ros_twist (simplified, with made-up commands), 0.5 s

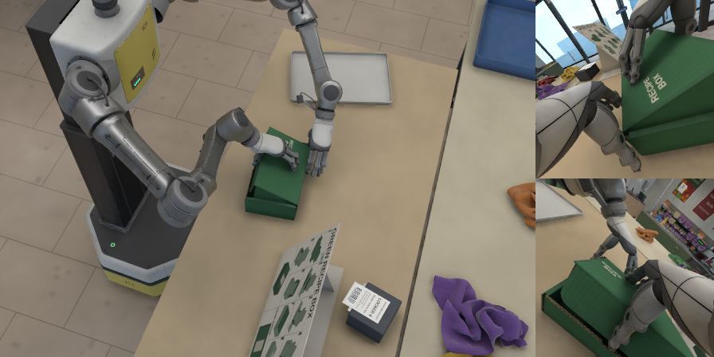R 542 4 107, 6 2 -100, 95 29 6, 104, tips 9 -10 133, 25 118 133, 6 118 134, -12 114 131. L 636 90 56, -16 -17 -97, -37 93 -10, 102, tips 9 10 133, 24 -103 137, 7 -113 135, -11 -113 131. Base. Camera 905 -1062 1713, -19 52 -83, 94 35 1

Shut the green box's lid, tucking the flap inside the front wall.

right_twist: {linear: {x: -0.007, y: 0.001, z: -0.009}, angular: {x: -0.04, y: 0.15, z: 0.01}}
right_gripper: {position: 0.094}
right_thumb: {thumb_x: 0.000, thumb_y: 0.000, thumb_z: 0.000}
right_index: {index_x: 0.000, index_y: -0.009, index_z: 0.002}
right_middle: {middle_x: 0.001, middle_y: -0.012, middle_z: 0.002}
right_ring: {ring_x: 0.000, ring_y: 0.000, ring_z: 0.000}
left_twist: {linear: {x: 0.000, y: 0.000, z: 0.000}, angular: {x: 0.00, y: 0.00, z: 0.00}}
left_gripper: {position: 0.101}
left_thumb: {thumb_x: 0.000, thumb_y: 0.000, thumb_z: 0.000}
left_index: {index_x: 0.000, index_y: 0.000, index_z: 0.000}
left_middle: {middle_x: 0.000, middle_y: 0.000, middle_z: 0.000}
left_ring: {ring_x: 0.000, ring_y: 0.000, ring_z: 0.000}
cmd_vel: {linear: {x: 0.000, y: 0.000}, angular: {z: 0.000}}
